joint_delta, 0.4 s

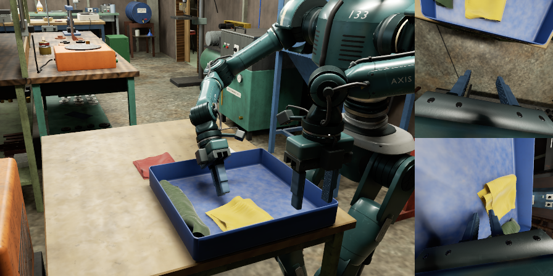R joints 53 26 -77 85 -98 49 50, 466 22 37, 4 64 -77, 4 77 64, 22. L joints 101 62 -112 105 92 -77 -52, 444 313 164, 1 1 -100, -100 8 -1, 57. Torso joints 440. Base. Camera 891 757 518, -43 -83 -37, -89 45 2

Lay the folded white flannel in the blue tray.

R534548500572491550554500 B500500500
